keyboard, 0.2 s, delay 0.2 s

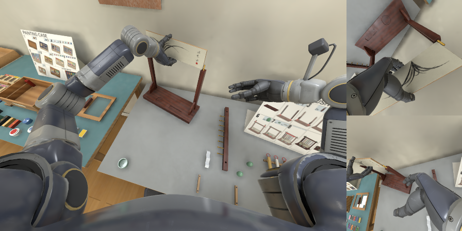R 224 314 301, -89 46 9, 32 45 83, 82, tips 15 -2 125, 24 95 126, 7 95 125, -10 40 66, -21 39 60. L -17 297 579, 57 -1 82, 0 -100 -1, 85, tips 15 2 124, 21 -98 125, 4 -97 125, -12 -98 122, -28 -93 108. Base. Head 0 57. Camera 675, 0 84 54, 100 0 0

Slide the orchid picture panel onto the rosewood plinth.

L> f2 x15
